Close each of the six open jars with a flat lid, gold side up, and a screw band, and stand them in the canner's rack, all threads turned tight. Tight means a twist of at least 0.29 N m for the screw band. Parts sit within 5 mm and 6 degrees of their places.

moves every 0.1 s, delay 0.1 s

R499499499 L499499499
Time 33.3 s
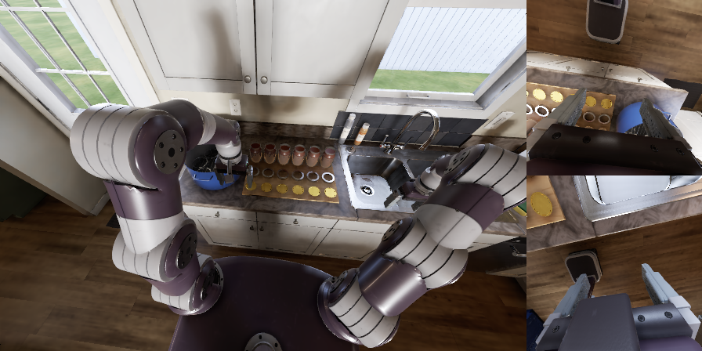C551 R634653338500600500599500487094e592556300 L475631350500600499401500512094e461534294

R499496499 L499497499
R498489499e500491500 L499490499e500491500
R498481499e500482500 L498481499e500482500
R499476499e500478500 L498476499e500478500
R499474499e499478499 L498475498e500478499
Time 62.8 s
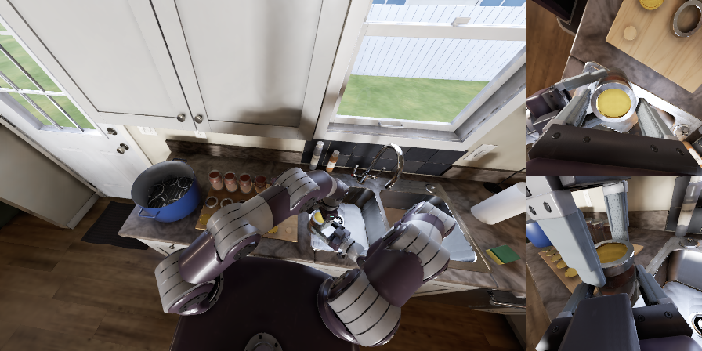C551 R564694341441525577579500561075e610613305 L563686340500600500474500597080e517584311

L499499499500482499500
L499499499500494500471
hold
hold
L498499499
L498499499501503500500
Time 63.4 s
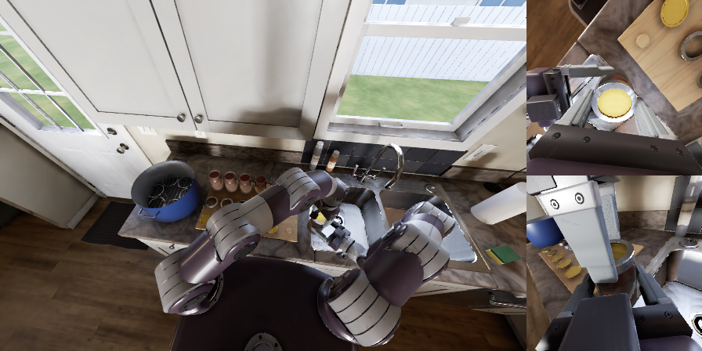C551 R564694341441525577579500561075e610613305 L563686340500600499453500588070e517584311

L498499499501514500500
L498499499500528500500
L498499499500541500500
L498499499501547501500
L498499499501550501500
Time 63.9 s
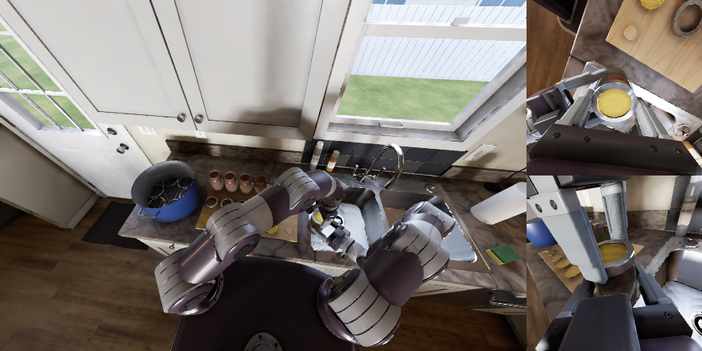C551 R564694341441526577579500561075e610613305 L563686340500600499491501600070e517584311

L499499499501552501500
L498499499501552500500
L498499499501551500500
L498499500501551500500
L499499500501551501500
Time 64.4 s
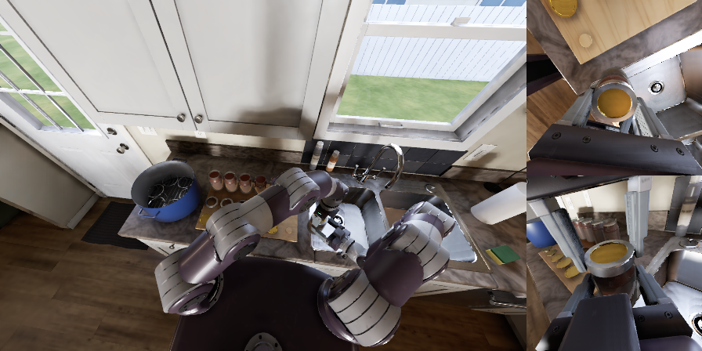C551 R564694341441525577579500561075e610613305 L563686340500600500577500564070e517584311

L499499500501546501500
L499499499500541500500
L498499499500533500500
L498499499501526500500
L498499500501522500500
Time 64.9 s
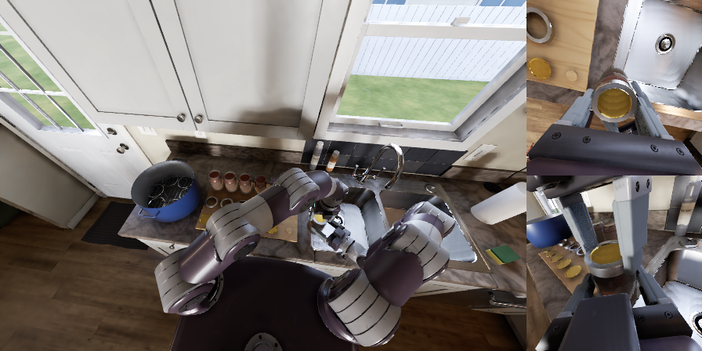C551 R564694341441525577579501561075e610613305 L563686340500600499599500488070e517584311

L498499500501521501500
L498499499500520501500
L498499498500516500500
L498499498500511500500
hold
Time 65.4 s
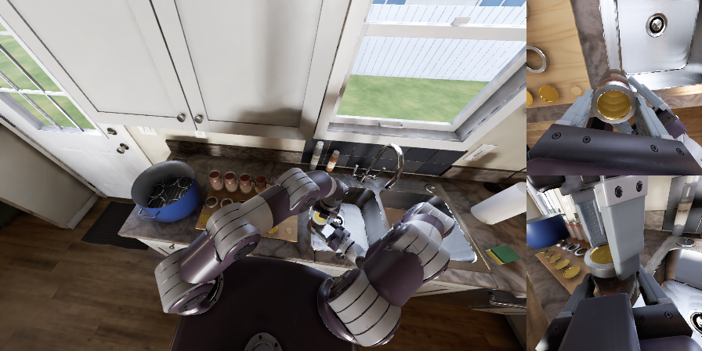C551 R564694341443526578581500559075e610613304 L563686340500600500590500456071e517585311

hold
R498498499500498500519 L498499498
hold
hold
hold
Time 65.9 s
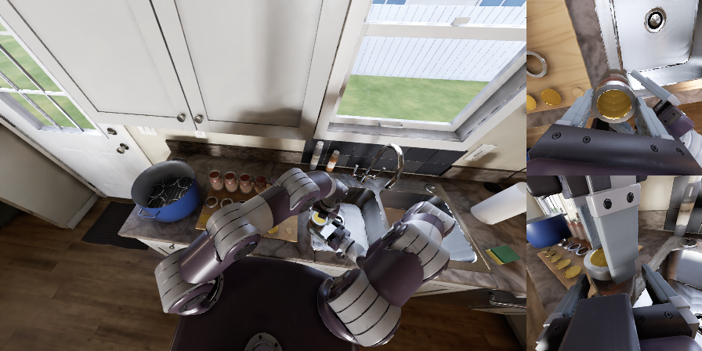C551 R564693341442526577580500560094e610613305 L563687340500600500587500451070e517585311

L498494500
L494489506
L488483511500499500500
L481479514500495500500
L474477513500488500500
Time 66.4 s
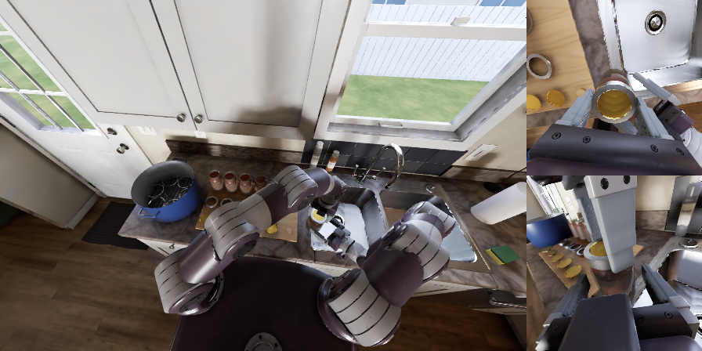C551 R564693341441525577579500561094e610613305 L562684342500600500587500451070e515582312

L463480510500477500500
L454483506500468500500
L450486503500463500500
L449486503500462501500
L450486503499462501500
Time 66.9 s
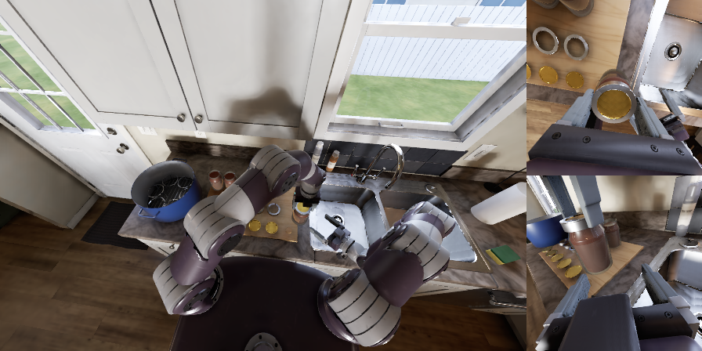C551 R564693341441525577579500561094e610613305 L541675348501600500600499497070e503569315

L450486504499462500500
L450487504500462500500
R498499500 L450487504500462501500
R493500507 L450487503500462501500
R486500515 L450487503500462500500
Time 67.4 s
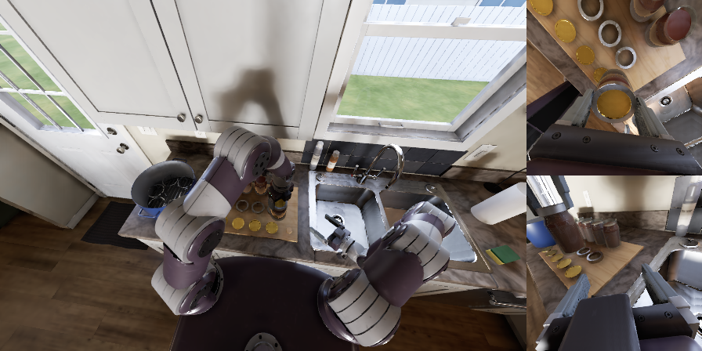C551 R564693341441525577579500561094e611613305 L517670351500600500581500558070e487558315

R479500522 L449487504499462500500
R475501527 L449487505499462500500
R474501530 L449487504500461500500
R474500529 L450487503500462500500
R474500529 L451487503500462500500
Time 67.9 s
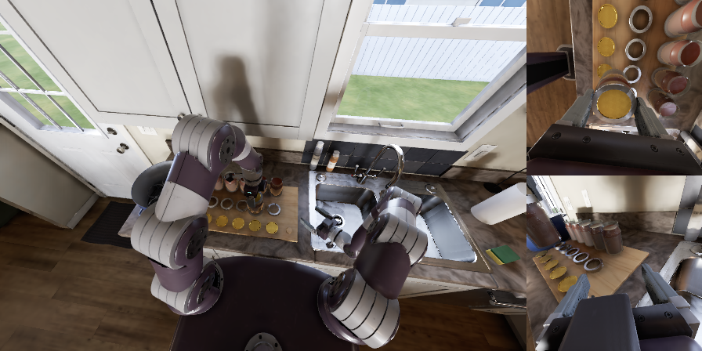C551 R553694354441525576579500561094e596613319 L487663354500600500515500599070e472551314

R474500529500500499500 L451486503500462500500
R475500529 L451486504500462500500
R475500530 L450487504500461500500
R474501530 L451487504500462500500
R475500529 L451486505500462501500
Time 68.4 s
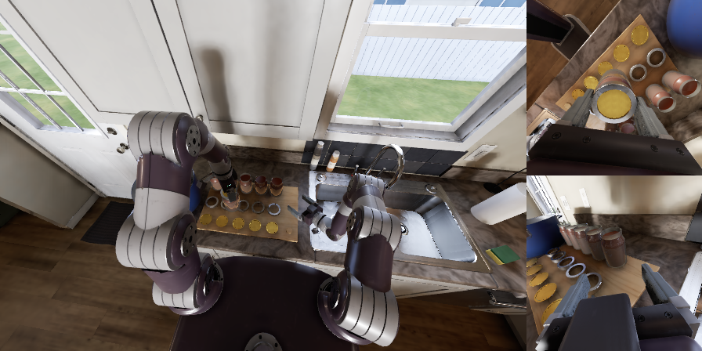C551 R540695371441526576579500561094e577613331 L461658357501600499445501584070e458547312

R481500523 L451487505500462501500
R487500515 L451488505501462500500
R493499507 L452490507501462500500
L452491509500461501500
L452493511500462501500
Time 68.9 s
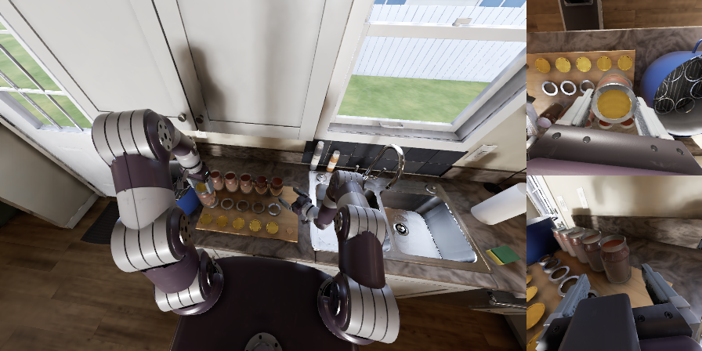C551 R531696382441526576579500561094e565613335 L434652360501600499404501527070e446546311

R501499499 L453494513501462501500
L453496514501462501500
L452496516501462501500
L454497516501463500500
L456497515502464501500
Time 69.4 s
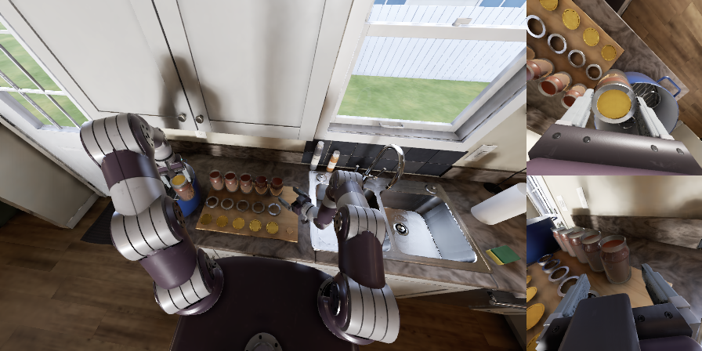C551 R531696382441526577579500561094e565613335 L408651368500600499410500456070e433553317

L464496511501471501500
L477496507501480501500
L489496503501490501500
hold
hold
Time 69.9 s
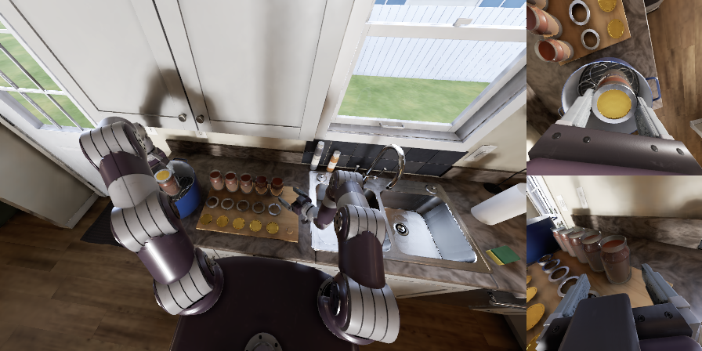C551 R531696382441526576579500561094e566613335 L392651373500600500439500421070e425560321

hold
L501497499
hold
L502496499
R502499498 L503496498
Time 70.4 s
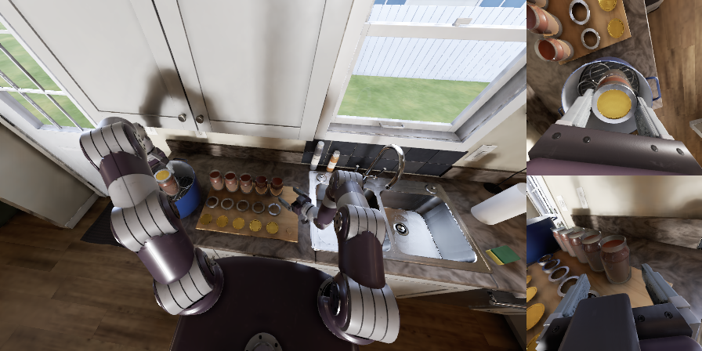C551 R531696382441526576579500561094e565613335 L392651374500600500439500421070e424561321

R503499498 L503496498
hold
hold
hold
L503501504502499500500
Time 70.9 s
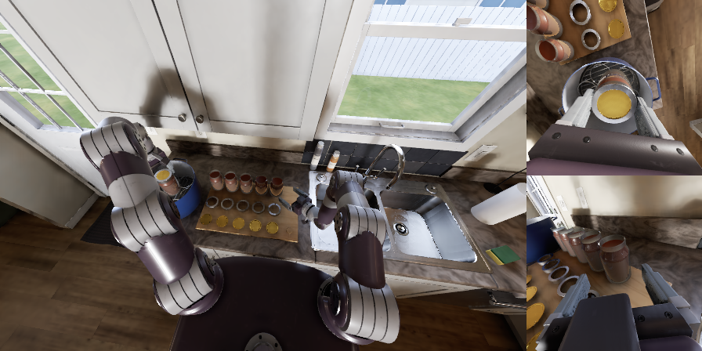C551 R531696382441526576579500561094e566613335 L392651374500600500439500421070e424560321

L506507510504499499500
L508512515506500499500
L508516518507500500500
L508522516505500500500
L506528512501500500500
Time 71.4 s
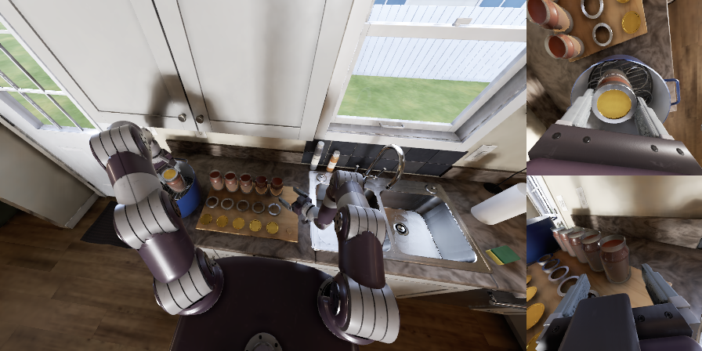C551 R531696382441526576579500561094e566613335 L395659382501600509440508421070e424564324

L504532508498500500500
L502531504496500500500
L502524502497500501500
L502516501498500501500
L502505499
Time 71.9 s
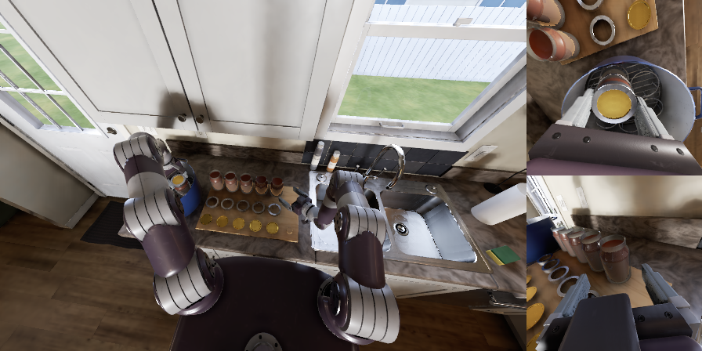C551 R531696382441526576579500561094e566613334 L396677385501600504440504420070e423577332

hold
hold
Le498498504
hold
hold
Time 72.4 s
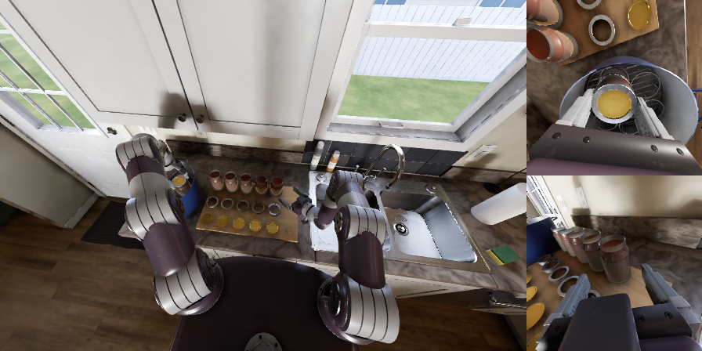C551 R531696382441526577579500561094e566613335 L396678386501600504440503420070e422579333

hold
hold
R495503506 L502499498
R489507515 L502503499499500500500
R485509520 L501508500498500500500
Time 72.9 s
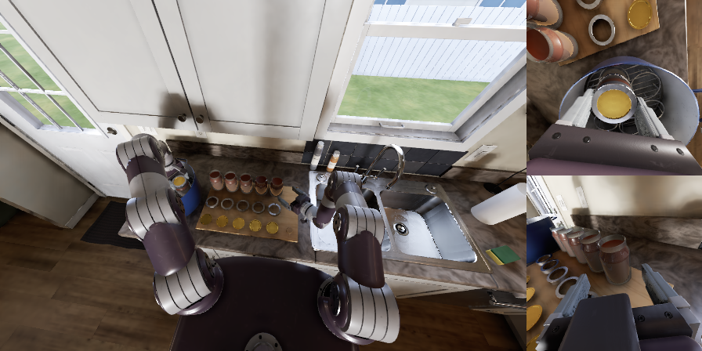C551 R529697384441526576579500561094e564614335 L396679386501600503440503420070e422579334

R483509521 L501512501498500501500
R485506519 L502517500
R489502515 L502520499
R491500513 L502517498500500500500
R491500510 L502512498
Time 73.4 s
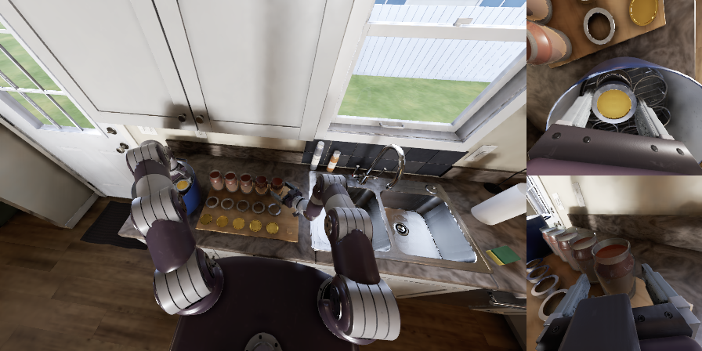C551 R521701395441526576579500561094e556619336 L396689386500600501440500420070e422587336

R495499506 L501507499
L501504498
L501500498
hold
hold
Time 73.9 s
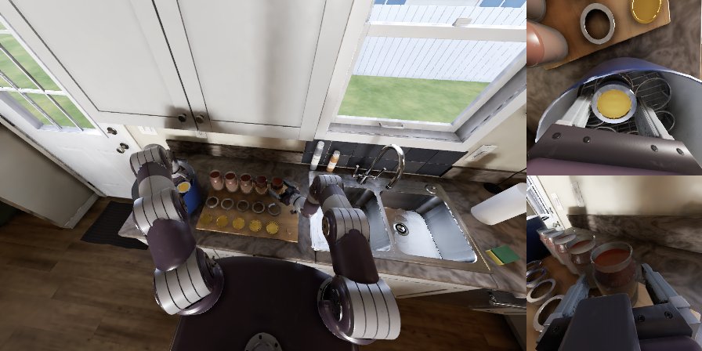C551 R519701398441526577579500561094e553620337 L396693387500600501440501420070e421592338

hold
R501499499500500500460 L501502499500500500511
R501499498500500500460
R501499499500500500460
R500499499500500500490
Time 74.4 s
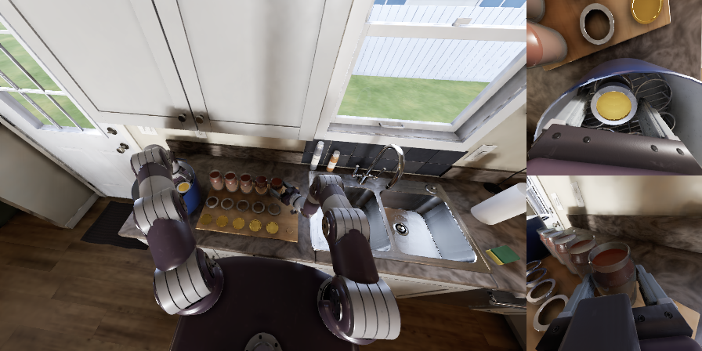C551 R519701398441526577579500561074e553620337 L396694387500600500440500420081e421592338

R500499499500500500490 L501496498
R500499499500500500490 L501487498501500500500
R500497498 L500477498503500500500
R501489498 L498469494503500500500
R502481495 L497465488503500500500
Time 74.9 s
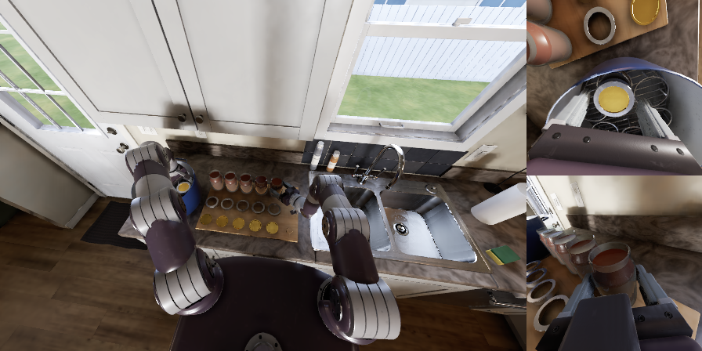C551 R519701397441526577579500561075e553620336 L396687386500600503440503420081e421587336

R507479486 L504469476501501500500
R513483474 L515476465499502500500
R517489466 L533486463498503500500
R519494462 L550495466497504500500
R519497461 L557500469497504500500
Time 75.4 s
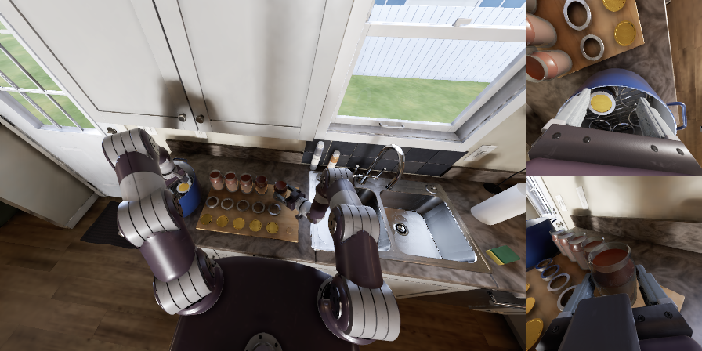C551 R524694385441527576579500561075e558611336 L405675372500600504437503422081e426568327

R519497461 L558503471497504500500
R518497461 L559507475498504499500
R518497460 L560511479499505499497
R518497460 L560514482499505499497
R518498460 L561516484499505499500
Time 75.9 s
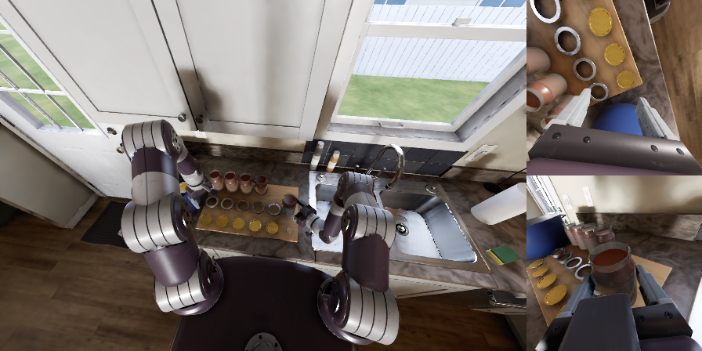C551 R534694364441527576579500561075e571611332 L436679359499600501431500428078e442560325

R518498460e539511484 L561517485500505499500
R517498462 L561517485500505499500
R514497469 L561516485500505499500
R509497477 L560516484500505499500
R504498487 L560517485500505498500
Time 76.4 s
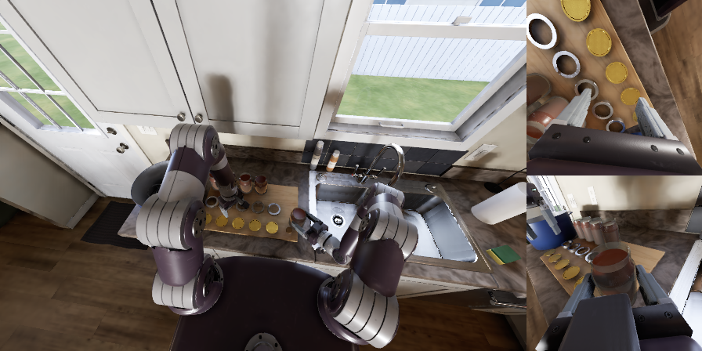C551 R542693346441527576579500561075e590615323 L465687352499600500425499434078e462564327

L560518485500505498497
L558519486500505499500
L556522486499504499500
R499497499502500501500 L550525487500503498500
L542527488500502498500
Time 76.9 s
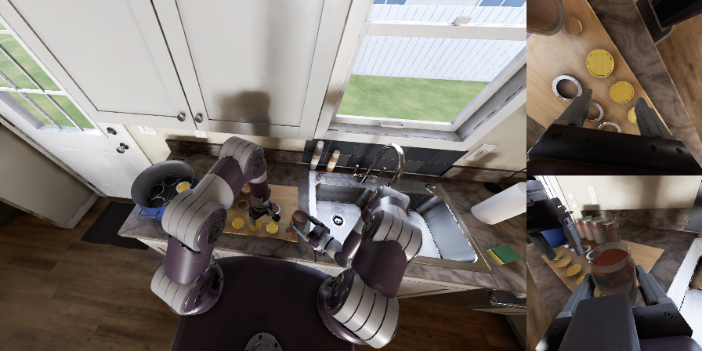C551 R543693343441527576579500561075e593616320 L496697345499600500420499440075e486573326

L531523491
L520516494
L509509496
L502503498
hold
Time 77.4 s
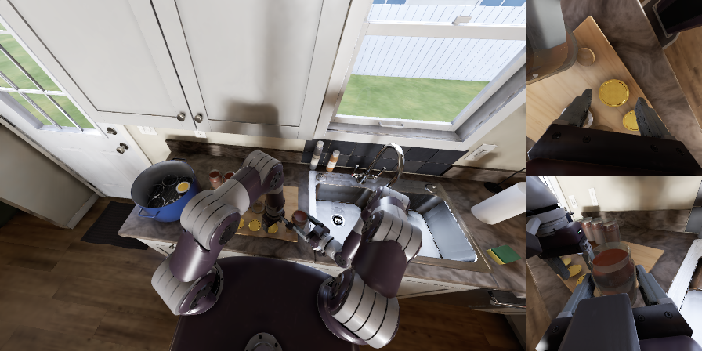C551 R542693343441526576579500561075e592616320 L511708341500600500419500441075e497584325

Le505498504
hold
hold
L499499499
hold
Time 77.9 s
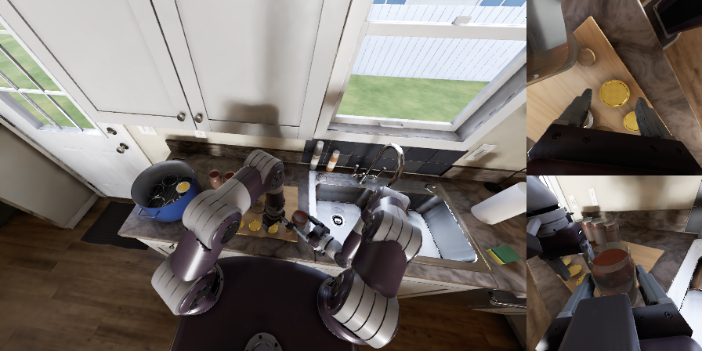C551 R543693343441526576579500561075e593616320 L511708341500600500419500441075e498584325

hold
R498498499
R498498499
hold
hold
L498506499
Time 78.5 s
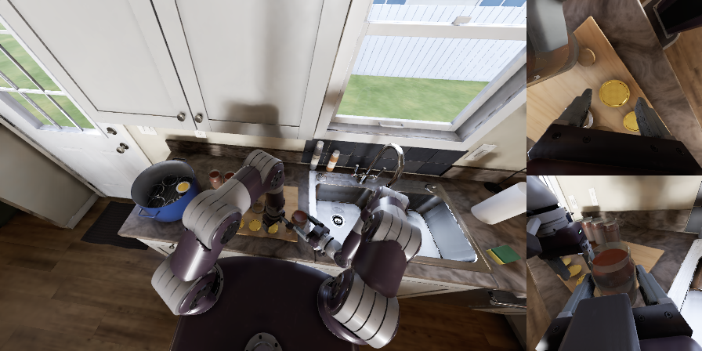C551 R542693343441526576579500561075e592616320 L511708341500600500419500441075e498583325

L497512500
L497515500
L498515499
L499511499
L499506499501500500496
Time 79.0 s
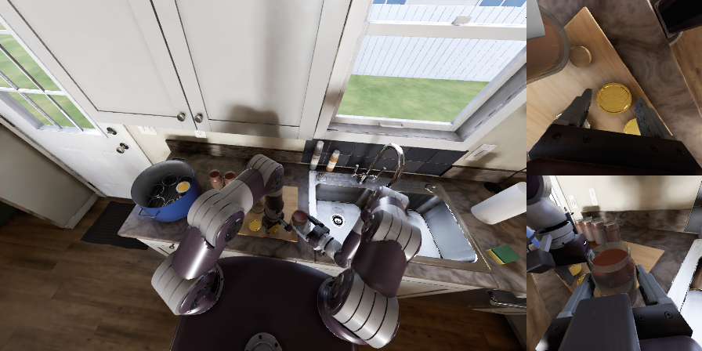C551 R542693343441526576579500561075e592616320 L510715341500600500419500441075e499589327

L499502499
L499500499500500500479
hold
hold
hold
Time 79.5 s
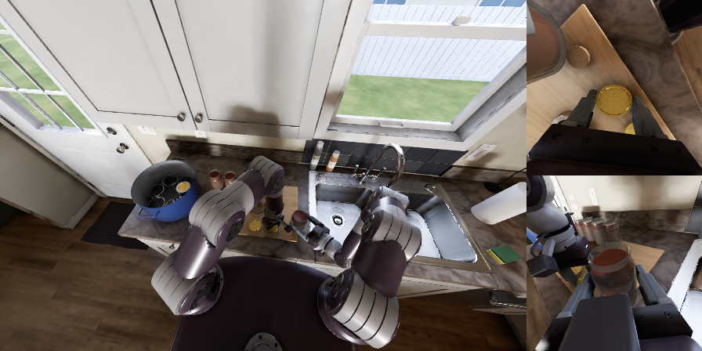C551 R542693343441526576579500561075e592616320 L511716342500600500419500442061e499591328

L499497499
L499489499
L499479499500499500500
L498467498500494500500
L498458499500488500500
L499452499500484500500
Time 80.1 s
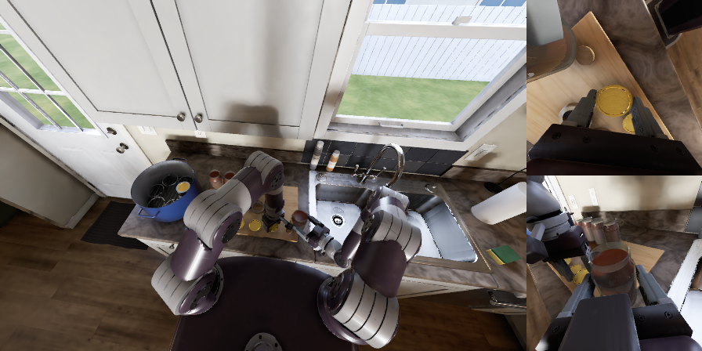C551 R542693343441526576579500561075e592616320 L510708341500600500421500438061e498583325

L500450499500482500500
L506452499499479500500
Re500500501 L514456499499476501500e498470485
L527471500499475501500
L538486501500476500500
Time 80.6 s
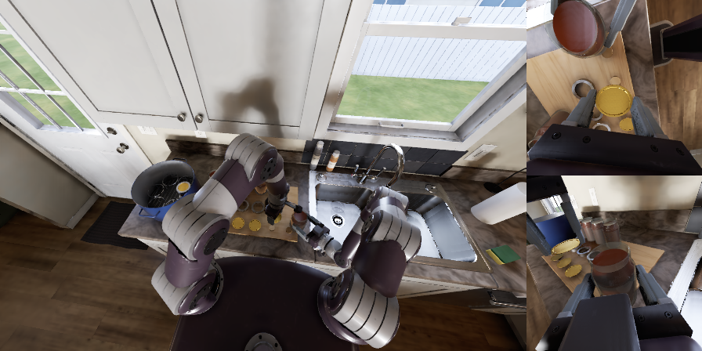C551 R543693343441526576579500561075e593616321 L513685342500600500445501417061e493563317

L534496500500481499500
L523498499500487499500
R498497498 L511499499
hold
hold
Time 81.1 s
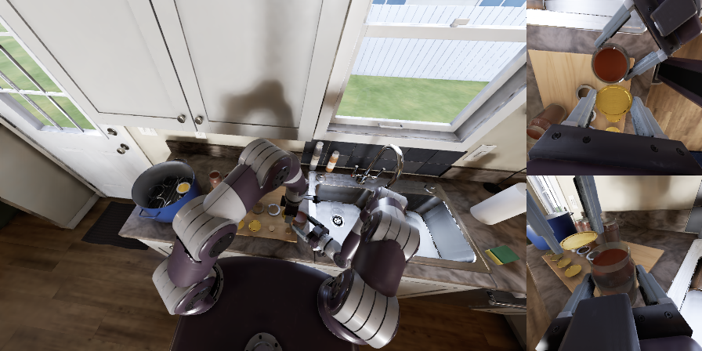C551 R542695343441526576579500561075e592618320 L528680342499600500477500403061e499566314

hold
hold
hold
L498499499
L497499499
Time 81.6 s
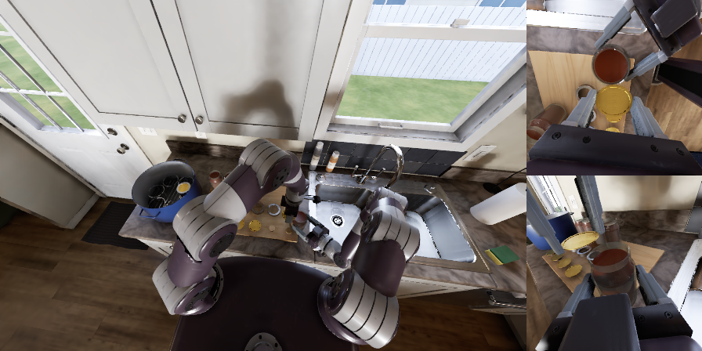C551 R542695343441526576579500561075e592618320 L529680342500600500476500403061e500566314

L497499499
hold
hold
hold
L509499499
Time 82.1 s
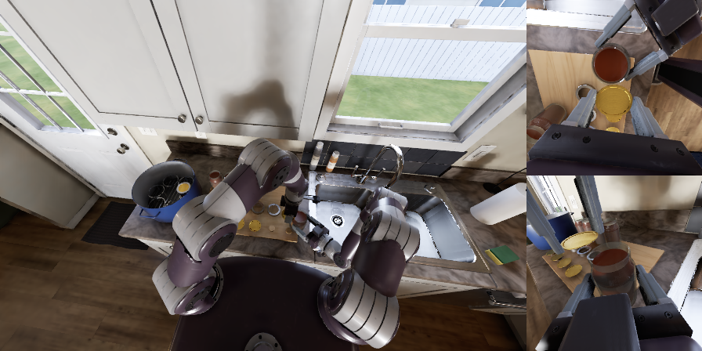C551 R542695343441526576579500561075e592618320 L528680342500600500476500403061e500565314

L519500500500499500500
L525500500
L526500500
L520502500
L512504499
